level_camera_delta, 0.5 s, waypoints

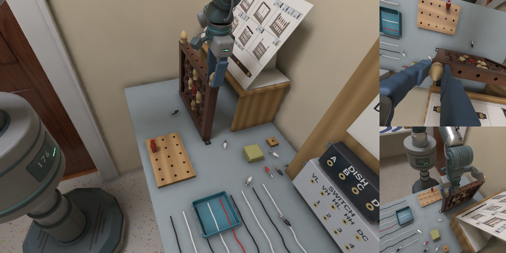R 87 400 571, 1 100 0, -26 0 97, 26. Camera 690, 3 74 67, 100 -4 0

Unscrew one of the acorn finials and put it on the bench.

R489498490499372502474
